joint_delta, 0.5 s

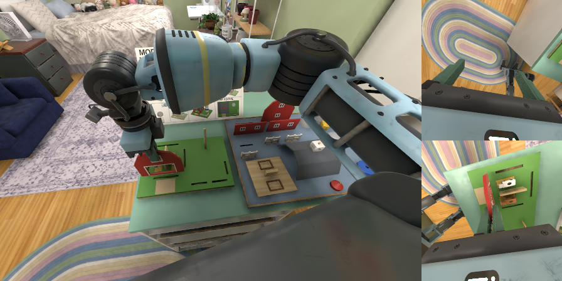R joints 127 5 -92 90 -82 89 4, 461 47 146, 0 -1 -100, 98 -18 0, 5. L joints 150 78 -105 119 103 -100 41, 404 397 205, 0 0 -100, 0 -100 0, 110. Torso joints 379. Base. Head -18 50. Camera 198 -24 477, 61 -20 -77, -31 -95 0

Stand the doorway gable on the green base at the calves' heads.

R490503492507489490503495 B500500500
